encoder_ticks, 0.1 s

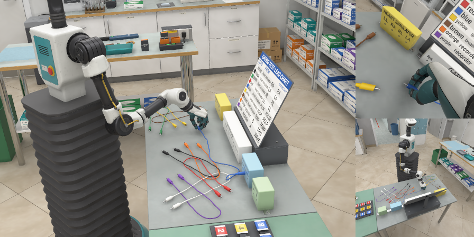R joints 1 14 99 -2 -66 35, 456 -340 30, 4 8 -100, 87 -49 0, 7, tips 15 36 124, 23 57 125, 6 58 125, -10 41 57, -22 42 52. Torso joints 450. Base. Camera -852 -1592 969, 61 66 -44, 71 -70 -6
2061,2205,3179,2023,1292,2447,7,15,36,124,23,57,125,6,58,125,-10,41,57,-22,42,52,450,0,0,2048

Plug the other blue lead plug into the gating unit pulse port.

2062,2235,3213,2005,1231,2536,0,17,56,115,21,46,121,5,49,121,-10,41,57,-21,42,51,450,0,0,2048
